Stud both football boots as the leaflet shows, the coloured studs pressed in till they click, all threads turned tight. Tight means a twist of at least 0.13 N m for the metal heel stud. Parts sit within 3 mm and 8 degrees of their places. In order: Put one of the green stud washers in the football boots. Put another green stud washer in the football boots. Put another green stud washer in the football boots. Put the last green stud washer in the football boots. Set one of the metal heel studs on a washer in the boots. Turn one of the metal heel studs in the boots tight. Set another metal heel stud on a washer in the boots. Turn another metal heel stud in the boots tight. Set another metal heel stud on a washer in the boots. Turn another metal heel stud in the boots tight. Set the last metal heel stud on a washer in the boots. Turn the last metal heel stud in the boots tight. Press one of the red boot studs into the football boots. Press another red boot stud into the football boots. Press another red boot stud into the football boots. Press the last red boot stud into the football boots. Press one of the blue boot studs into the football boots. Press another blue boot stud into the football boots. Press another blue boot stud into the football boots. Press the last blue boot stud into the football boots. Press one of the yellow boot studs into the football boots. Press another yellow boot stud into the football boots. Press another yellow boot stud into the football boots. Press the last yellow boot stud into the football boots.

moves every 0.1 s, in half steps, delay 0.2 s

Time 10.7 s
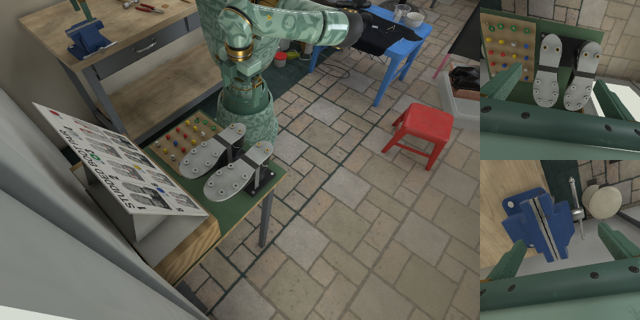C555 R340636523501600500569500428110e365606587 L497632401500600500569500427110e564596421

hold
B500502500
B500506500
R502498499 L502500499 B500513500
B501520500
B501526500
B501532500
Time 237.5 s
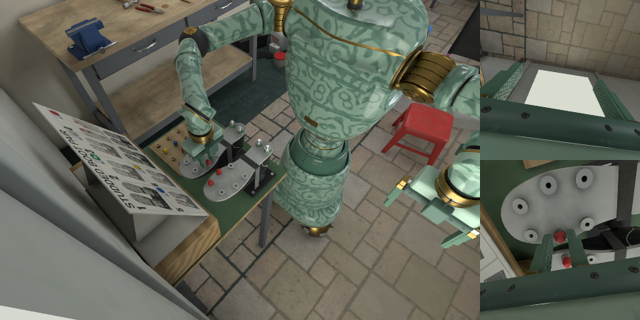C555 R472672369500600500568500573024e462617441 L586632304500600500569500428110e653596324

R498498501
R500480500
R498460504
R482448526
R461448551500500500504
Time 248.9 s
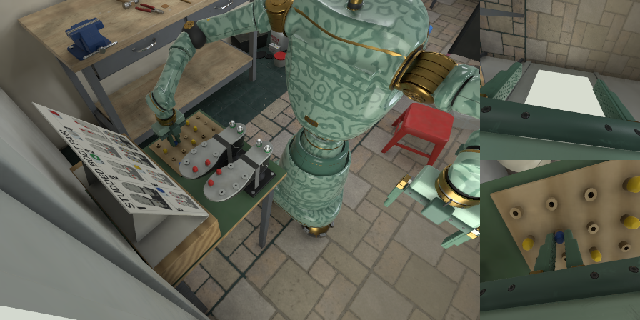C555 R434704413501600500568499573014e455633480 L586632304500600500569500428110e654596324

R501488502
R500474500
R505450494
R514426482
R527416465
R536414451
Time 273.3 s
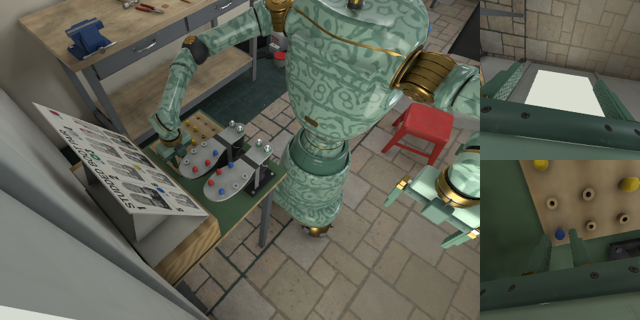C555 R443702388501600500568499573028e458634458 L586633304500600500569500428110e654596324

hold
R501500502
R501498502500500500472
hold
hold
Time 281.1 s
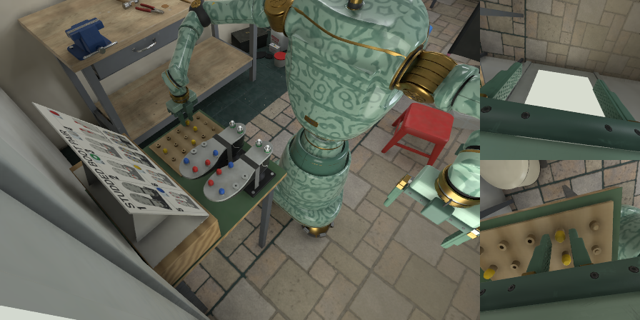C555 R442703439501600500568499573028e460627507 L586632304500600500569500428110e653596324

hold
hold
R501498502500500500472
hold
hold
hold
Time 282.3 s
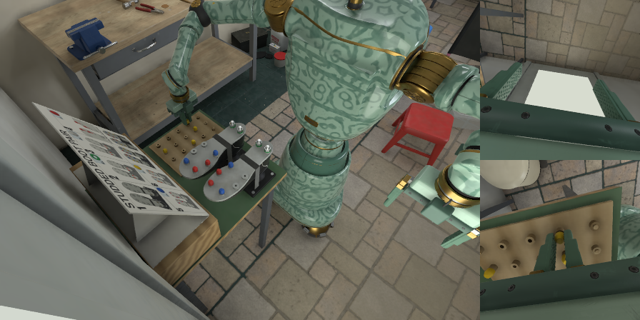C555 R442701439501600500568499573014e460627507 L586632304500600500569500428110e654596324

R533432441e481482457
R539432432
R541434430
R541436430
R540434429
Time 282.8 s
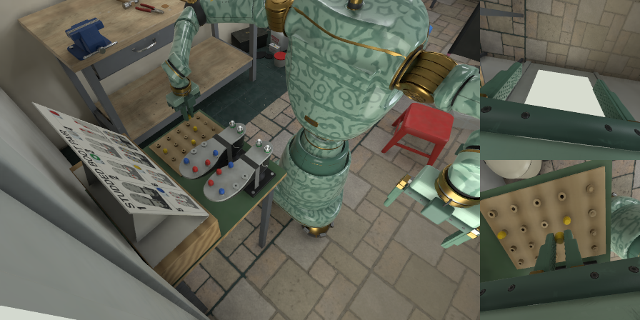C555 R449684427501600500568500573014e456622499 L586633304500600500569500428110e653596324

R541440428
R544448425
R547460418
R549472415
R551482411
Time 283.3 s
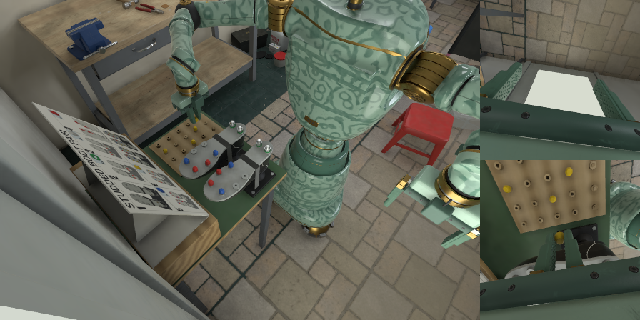C555 R460667408501600501568499573014e453616480 L586632304500600500569500428110e653596324

R551490413
R552492412
R551494411
R551494411
R551494411
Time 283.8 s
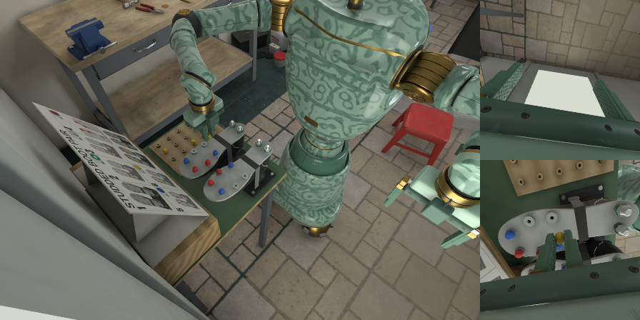C555 R474663385501600502568498573014e456612454 L586632304500600500569500428110e653596324

R551496411
R549500412
R545506420
R539510434
R526510454
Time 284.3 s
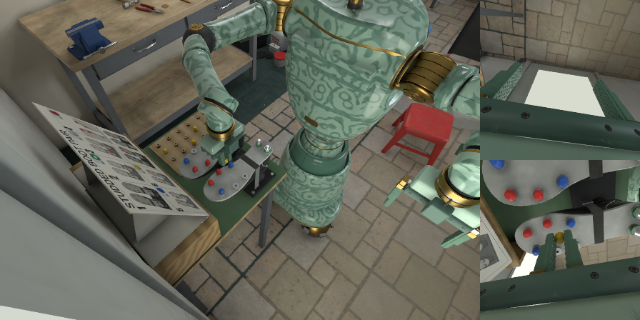C555 R488662360501600502568498573014e469610430 L586632304500600500569500428110e653596324

R514508472
R506504488
hold
hold
hold
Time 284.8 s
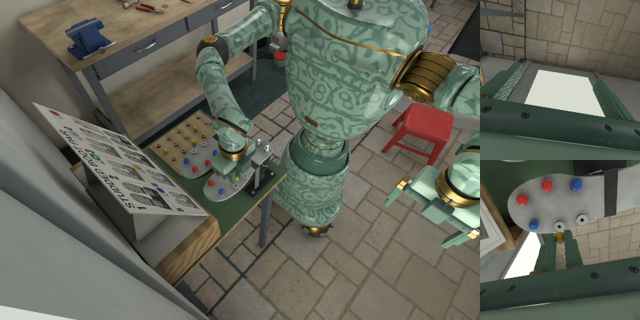C555 R494664349501600501568499573014e478612420 L586633304500600500569500428110e653596324

R498518501
R498534501
R500534500
R501524502
R501518502498500501500
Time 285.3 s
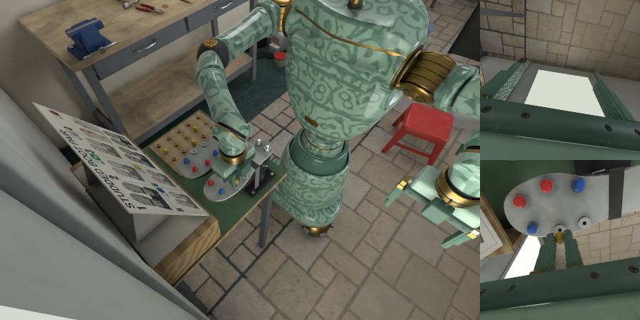C555 R494669349501600501568499573014e478614420 L586633304500600500569500428110e654596324

R501514502
R498514501
R500516500
R500516500
R500520500
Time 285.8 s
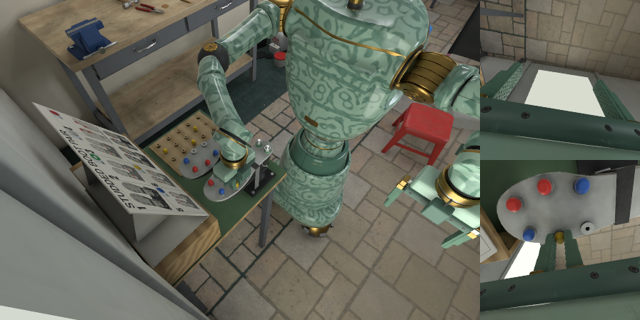C555 R494673349500600500568500573014e478617420 L586632304500600500569500428110e654596324

hold
hold
R500506500
R500494500
R500492500
hold
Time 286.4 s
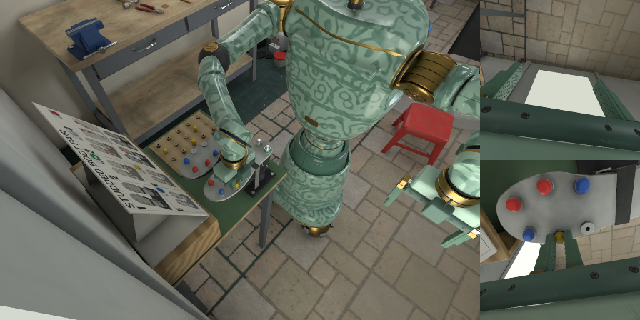C555 R494673349500600500568500573014e478618420 L586633304500600500569500428110e654596324

hold
hold
R500492500500500500510
hold
R501494502
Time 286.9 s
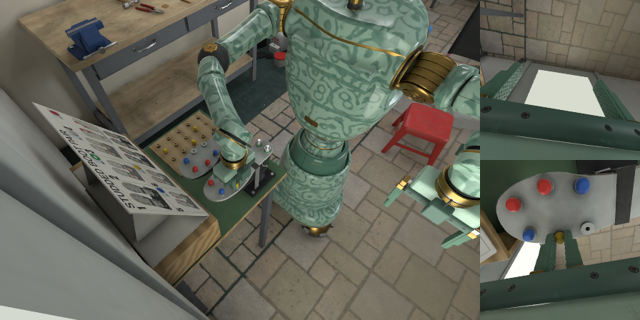C555 R494673349500600500568499573019e478618420 L586632304500600500569500428110e654596324

R501482502
R498464507
R487450527
R475446551500500500504
R462462573
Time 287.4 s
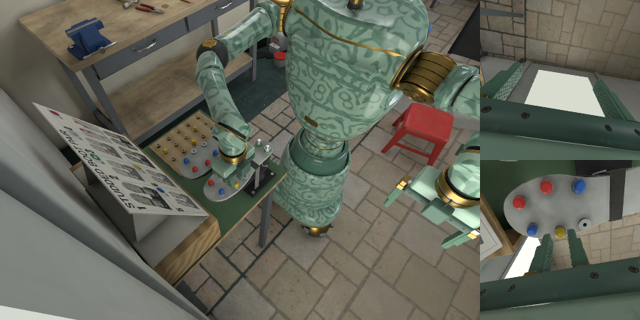C555 R494667350500600500568500573024e477615420 L586633304500600500569500428110e653596324

R455486588
R453500594
R451504595
R452506597
R454506596
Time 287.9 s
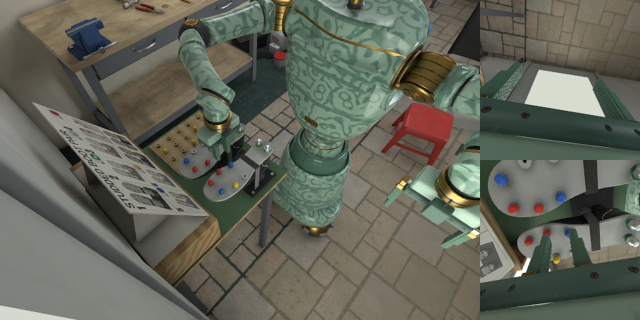C555 R483661371500600499568500573028e463610438 L586633304500600500569500428110e654596324

R453506594
R451508595
R452512597
R454518593
R456534589
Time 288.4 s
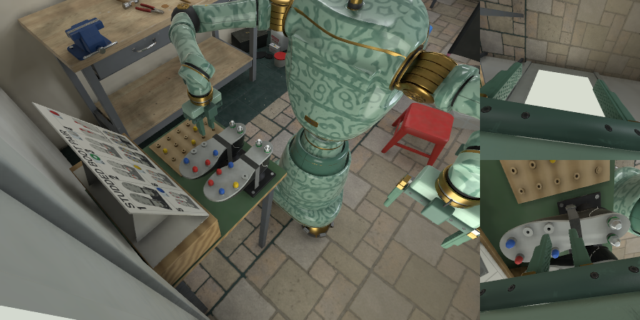C555 R470663395500600500568500573028e454611464 L586632304500600500569500428110e654596324

R460550581
R463564572
R468574565
R471578561
R471578558
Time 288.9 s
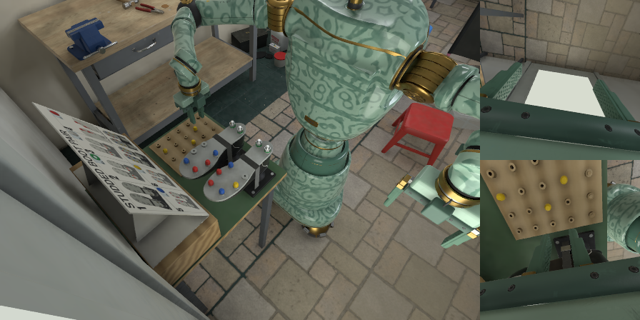C555 R458675417501600500568500573028e453618488 L586632304500600500569500428110e654596324

R472572553
R478560544
R487544529
R493528515
R498512507
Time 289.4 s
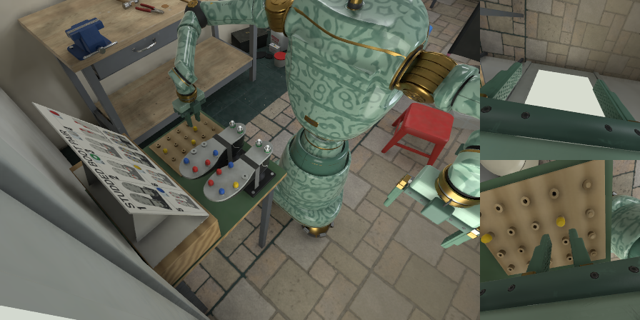C555 R451694430501600500568499573028e457625501 L586632304500600500569500428110e654596324

hold
hold
hold
hold
R502516499
R502530499
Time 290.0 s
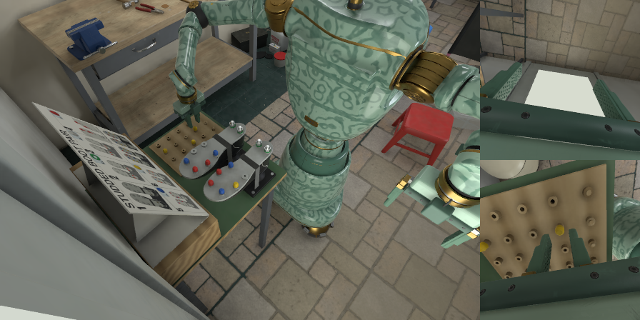C555 R451697431501600500568500573028e458626502 L586632304500600500569500428110e653596324

R500532500
R500522500
R500514500
R501508502
hold
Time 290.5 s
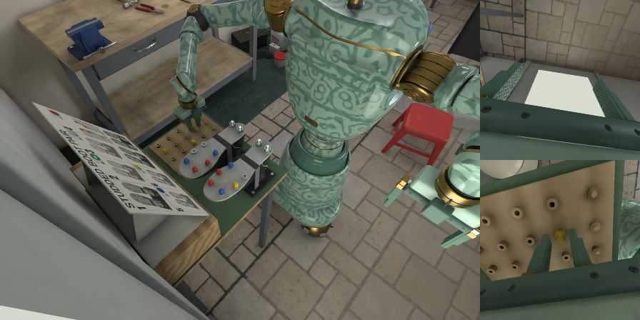C555 R451703431501600500568499573028e458629501 L586632304500600500569500428110e653596324

R500500500
R500498500500500500472
hold
hold
hold
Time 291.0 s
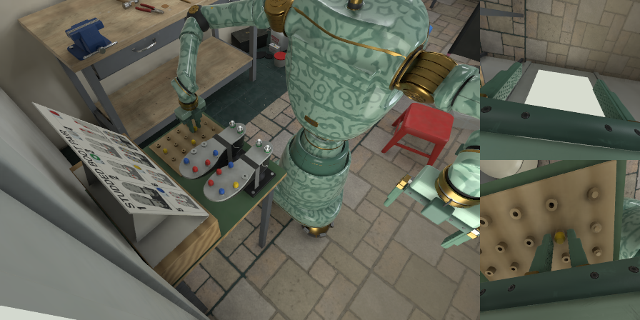C555 R451704431501600500568499573015e458629501 L586632304500600500569500428110e654596324

hold
R502490499
R502476499
R505452494
R511430485
R522420469
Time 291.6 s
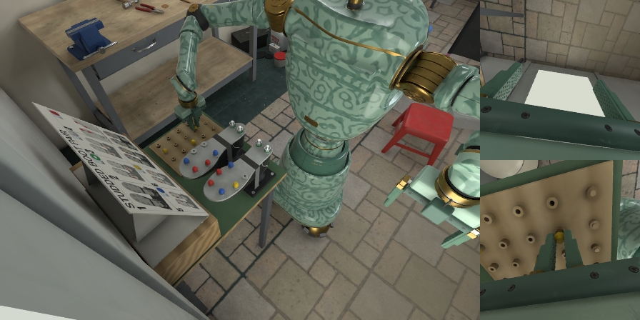C555 R451700431501600500568499573014e458628501 L586632304500600500569500428110e654596324

R531420455
R535420447
R537420446
R539422442
R542430439
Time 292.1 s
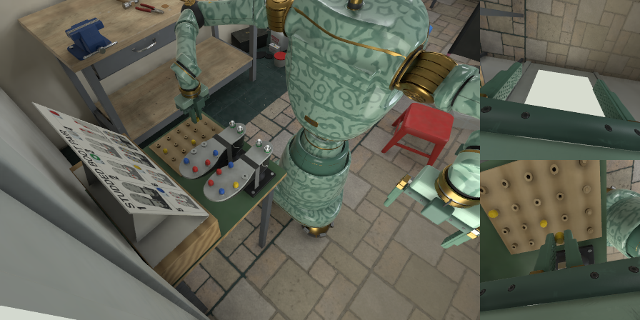C555 R458679421500600500568500573014e455622495 L586633304500600500569500428110e653596324

R546444431
R550458423
R554476418
R557488419
R559492415
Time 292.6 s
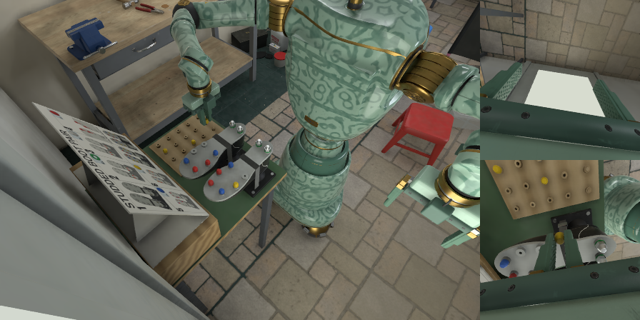C555 R470664402500600501568499573014e453614475 L586632304500600500569500428110e653596324

R557492416
R558494413
R556494414
R557496416
R556498417
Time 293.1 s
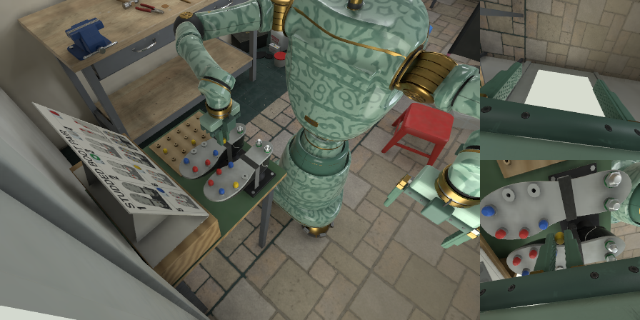C555 R486662380501600502568498573014e458610449 L586632304500600500569500428110e653596324

R552504425
R543510436
R530512456
R517508473
hold
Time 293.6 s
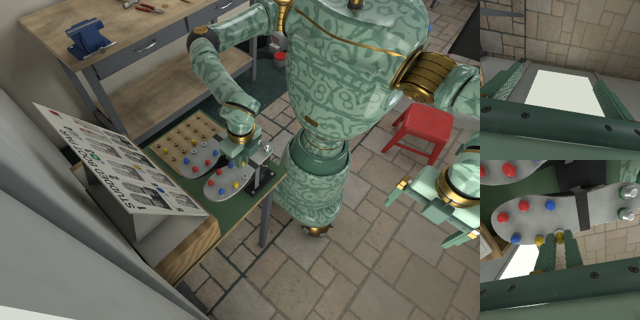C555 R499663360500600501568499573014e470610428 L586633304500600500569500428110e653596324

hold
hold
R500518500
R500534500
R500532500
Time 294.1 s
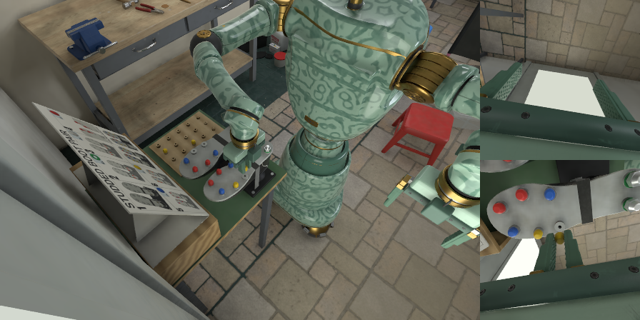C555 R501664358500600500568499573014e473611425 L586632304500600500569500428110e653596324

R498524501
R500518503
R501514502
R501516502
R500516500
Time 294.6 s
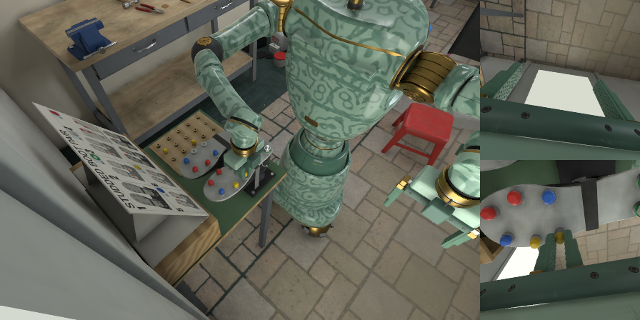C555 R501672358500600501568499573014e473616425 L586632304500600500569500428110e654596324

R500516500
R500520500
R500520500
R500518500
R500506500
R500496500
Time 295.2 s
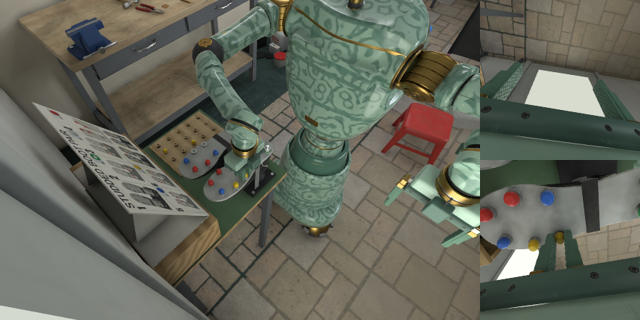C555 R501673358500600500568500573014e473617425 L586632305500600500569500428110e653596324

R500492500
hold
hold
hold
R500492500498500501510
hold
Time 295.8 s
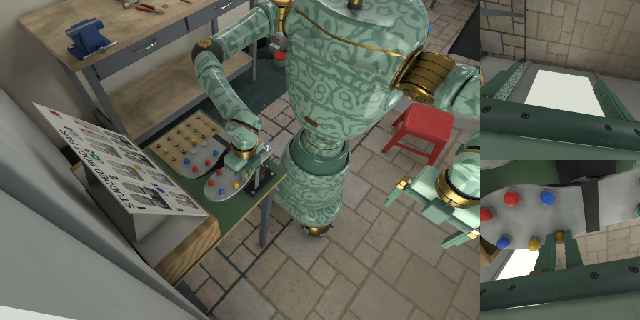C555 R501673358501600501568499573014e473617425 L586632304500600500569500428110e654596324

hold
hold
R501498502
R501482502
R496462505
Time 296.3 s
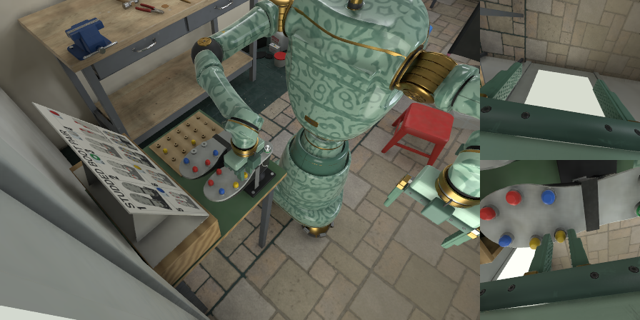C555 R501672357500600500568500573024e473616425 L586632304500600500569500428110e654596324

R474448519
R448446533502500499504e468476538
R424466548
R410488556
R403500561500500500500
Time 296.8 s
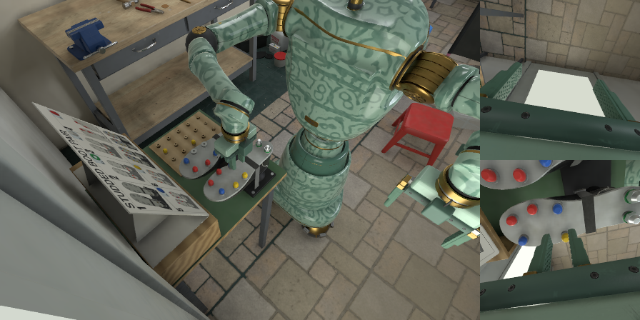C555 R493661362500600500568500573028e469611429 L586633304500600500569500428110e654596324

R406504561
R406506561
R408506560
R408508560
R409512559
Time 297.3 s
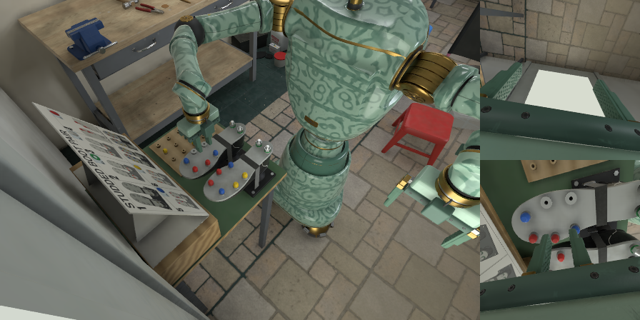C555 R467662378501600500568500573028e458612448 L586632304500600500569500428110e654596324

R410524556
R415540553
R425562547
R435576543
R441582538
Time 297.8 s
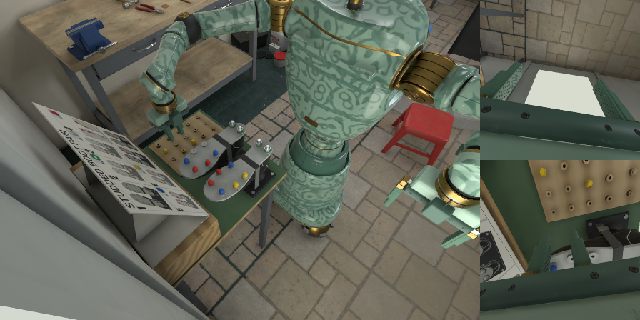C555 R443669392501600500568499573028e454618463 L586632304500600500569500428110e654596324

R443584537
R449578532
R458568528
R473548517
R488530507
